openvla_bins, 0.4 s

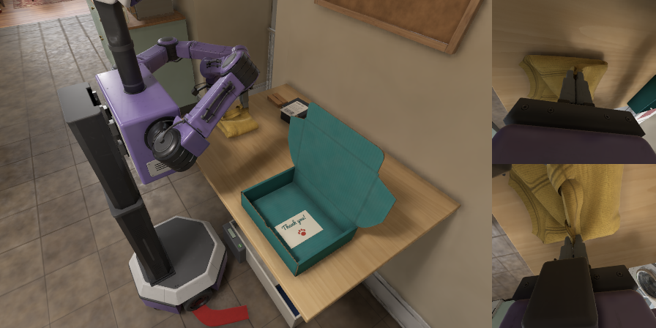R -113 -226 1245, 11 73 67, 52 53 -67, 7. L -7 -273 1293, 8 90 43, 50 34 -80, 6. Base. Camera 795, 0 -71 -71

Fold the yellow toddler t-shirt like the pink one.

119 129 149 126 129 127 14 119 130 150 122 131 125 16 128 128 128
